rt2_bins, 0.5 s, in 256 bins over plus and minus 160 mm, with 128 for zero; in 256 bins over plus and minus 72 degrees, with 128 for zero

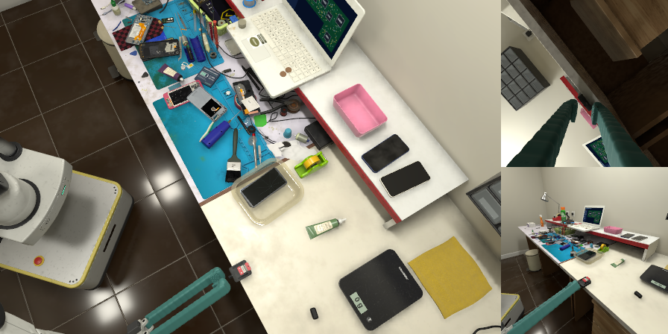R 949 -72 12, 65 76 9, -50 51 -71, 33. Camera 1048 -115 1179, -8 35 -93, 96 27 1

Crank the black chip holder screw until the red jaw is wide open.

0 137 140 128 128 128 126 231
